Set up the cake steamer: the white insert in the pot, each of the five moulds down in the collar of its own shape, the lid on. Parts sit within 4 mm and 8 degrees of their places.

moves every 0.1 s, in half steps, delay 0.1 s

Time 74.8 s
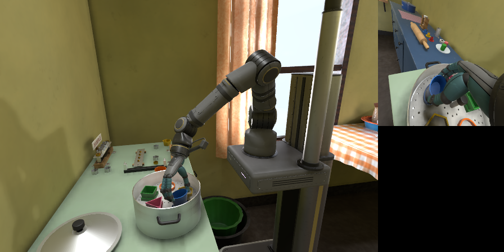C517 R487597387523594475428500431052t512507605i518572605m504572605e555506417

hold
R498504500500504502500
R498510500502508504500
R500516500502508504500
R500520500t502507500
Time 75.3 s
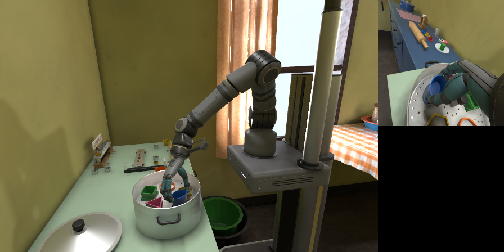C517 R487598387522595475426499433052t512507605i518572605m504572605e556507417

R500520500
R498518502
R500512502
hold
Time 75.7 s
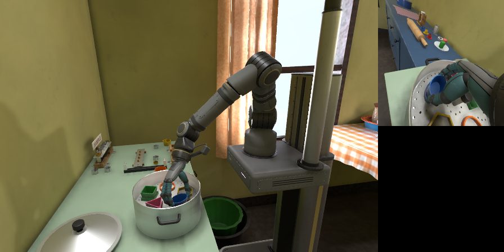C517 R487602387521595476425499434052t513507605i518572605m504572605e555508415

R500502502
R498502502
hold
Rt499507500
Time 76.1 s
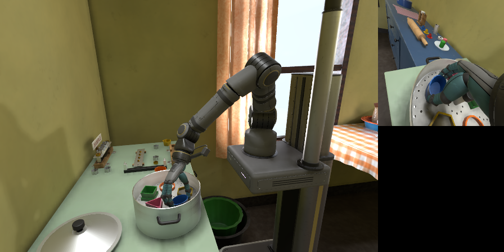C517 R487602387521595475425499434052t514507605i518572605m504571605e555508415

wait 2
Rt500504500i500498500m500499500
Rt501500500i500501500m500499500
Rt500499500m500501500
R500500500t500498500i500502500m500502500
Rt500498500i500502500m500503500
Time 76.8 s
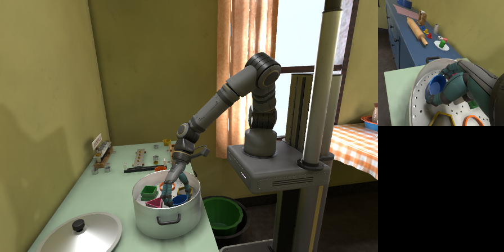C517 R487603387521595476425499434055t514505605i518573605m504573605e555508415

Rt500497500i500503500m500503500
Rt500493500i500507500m500508500
Ri500507500
Rt499495500
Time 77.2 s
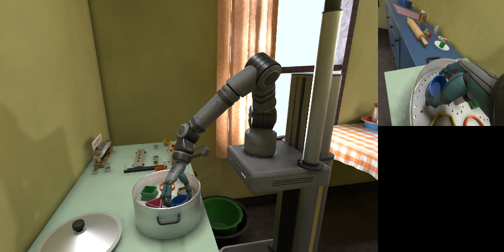C517 R487603387521595476425499434068t513499605i518580606m504580605e555508415

hold
R498492502
R498480502
R498462504
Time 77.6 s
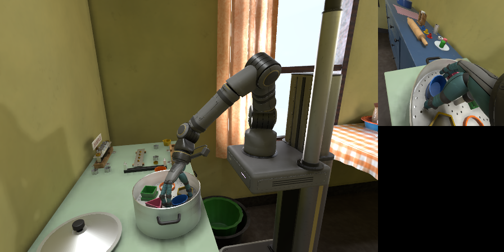C517 R487601387521595476425499434072t513497605i518582606m504581605e555508416

R497442508500502500500e524472526
R492434523500504500500e523468532
R484440547502506500500e515472535
R474458574502510500500e499478532
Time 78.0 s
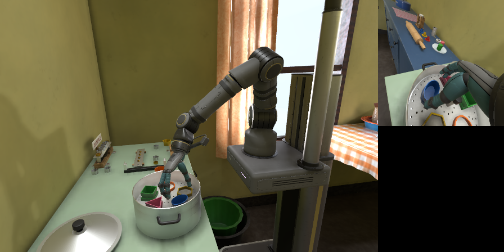C517 R486591390520595476424499435072t513497605i518582606m504581605e559503421

R466476599502512500500e484486527
R461490615502514500500e470494521
R458502624502514502500e461504515
R458510626502516502500e453512510
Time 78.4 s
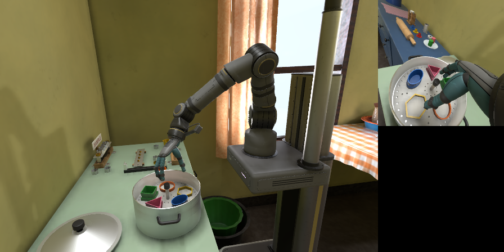C517 R480588409518595475419500442072t513497605i518582606m504581605e554501425

R458514624502516502500e444518508
R458518624502516502500e439522509
R458522624504516502500e433526511
R458526624504516500500e429532516
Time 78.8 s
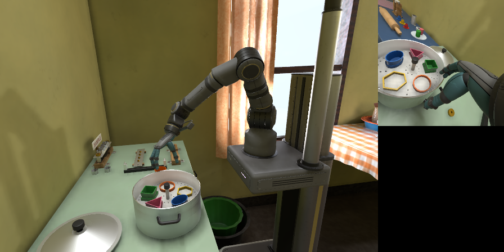C517 R472591431514596475414500450072t513497605i518582606m504581605e544505427

R458526622504516500500e426536522
R458528622502516502500e424540530
R459530620502516502500e427542536
R461534615502516502500e429546542
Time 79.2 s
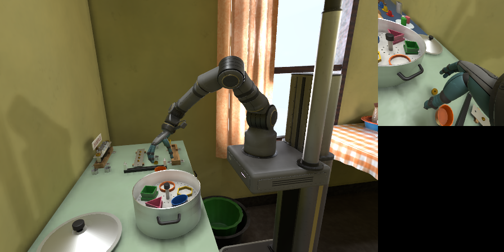C517 R464596452511596475409500458072t513497605i518582606m504581605e530512432

R465540609502514502500e433550545
R471542587502510502500
R482540554502506500500
R492530525502504500500
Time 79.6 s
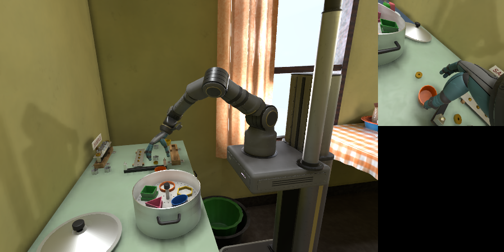C517 R459604468509596475407500465072t513497605i518582606m504581605e520520439

R497518508
hold
hold
R500500500
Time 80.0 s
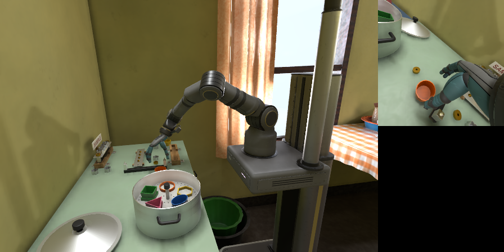C517 R458606469509597476406500466072t513497605i518582606m504581605e519521440

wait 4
R500500500
hold
hold
R504514496t500501500i499499500m500499500
R505530492t500506501i499496501m500498500
R507546487t500501500i500499500m500499500
R505550488t500504500i500497500m500498500
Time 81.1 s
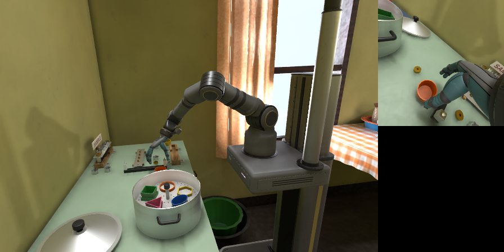C517 R459609468509597476406500465068t513499605i517579606m504580605e518522439

R505546488t500499500i500502500m499500500
R503536490i500502500m500501500
R502524496
R500512498t500499499
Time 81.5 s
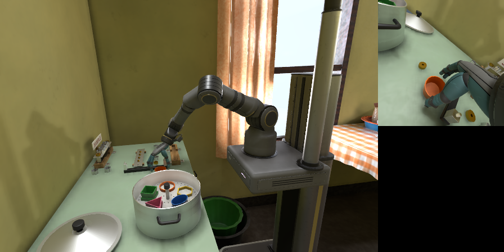C517 R460617466509597476406500466069t513499605i518581606m503580605e516526439

R500504500
hold
hold
hold
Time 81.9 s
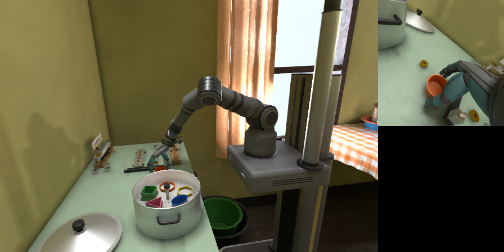C517 R460618466509597476406500466070t513498604i518581606m503580605e516526439

Rt500504500i500499499m500497500
Rt500510500i500494499m500492500
Rt500512500i500490500m500488500
Rt500506500i500489500m500495500
Rt500504500i500494500m500495500
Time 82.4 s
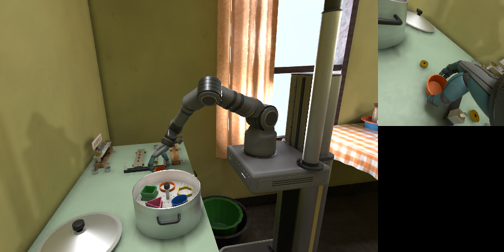C517 R460618466509597476406500466051t513508604i518571605m503571605e516526439

Rt500501500i500501500m500499500
Rt500506500i500499500m500498500
Rt500508500i500497500
R500496500i500496500
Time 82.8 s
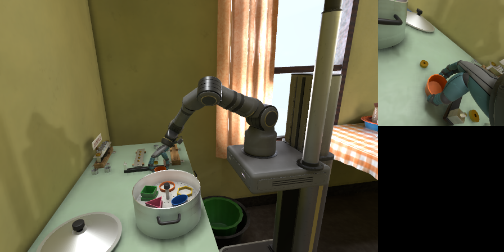C517 R460618466509597476406500466049t513509604i518571605m503571606e516526439

R500480500t500507500i500495500m500497499
R502460496m500496499e515480489
R505432482e532460477
R511414459500498500500e552444468
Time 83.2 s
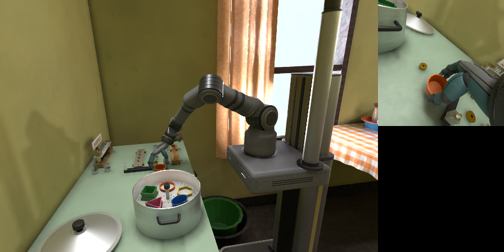C517 R460612465509597476406500466049t513509605i518570605m503570605e519522437

R519406434e571430462
R525412416500496500500e583430461
R528418403e591434463
R528426397e596440470
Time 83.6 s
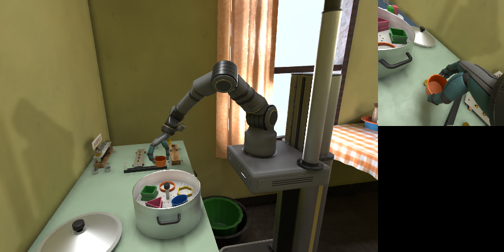C517 R464596451509597476407500464049t513509605i518570605m503570605e533510430

R530432393498498498500e597448478
R529438391498496498500e595456486
R531448387e589464489
R531462385500496500500e579474490
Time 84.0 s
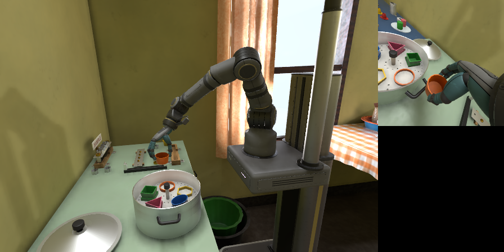C517 R469585432510597476407500463049t513509605i518570605m503570605e550502427

R528490397e557488485
R521520416
R514550445
R508568469
